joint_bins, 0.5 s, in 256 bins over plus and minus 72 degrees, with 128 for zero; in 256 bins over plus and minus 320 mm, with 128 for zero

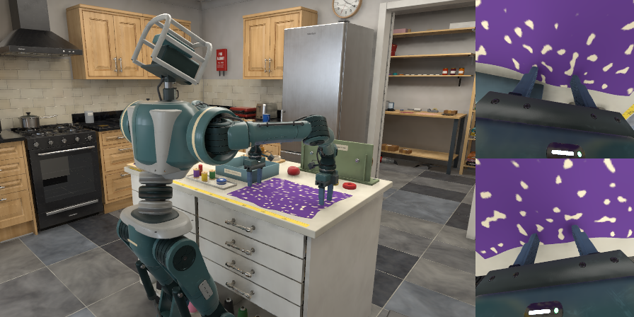R joints 95 37 -122 65 -74 66 -70, 566 -316 19, -1 -1 -100, 100 6 -1, 62. L joints 96 8 -125 66 -68 62 -36, 540 57 19, -1 0 -100, -100 -5 1, 62. Torso joints 443. Base. Camera -635 -977 512, 70 68 -23, 70 -72 0

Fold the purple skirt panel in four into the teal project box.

125 126 128 124 128 127 126 145 125 127 128 125 127 127 127 145 128 128 128 128
